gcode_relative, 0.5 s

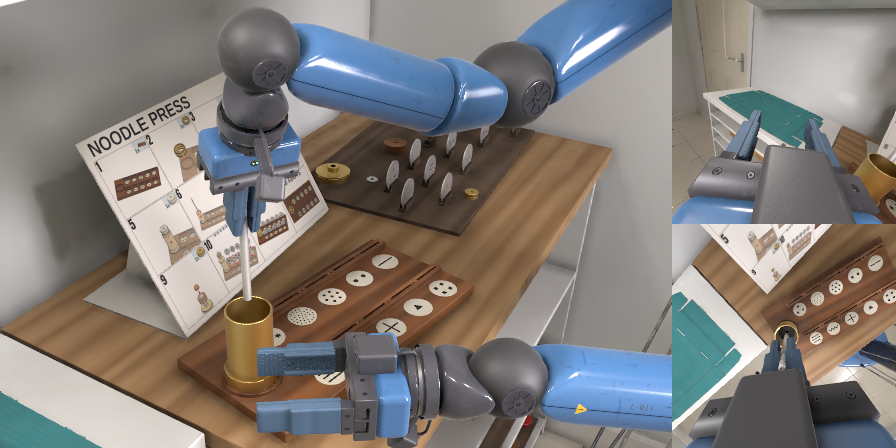R 614 140 251, 19 -25 -95, -78 -62 1, 10. L 532 337 191, 96 26 0, 26 -96 0, 63. Base. Camera 384 842 670, 15 -85 -50, -98 -18 1

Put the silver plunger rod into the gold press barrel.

T1 G91 G1 X-0.3 Y3.0 Z-4.1 A0.0 B0.0 C0.0 S0.0
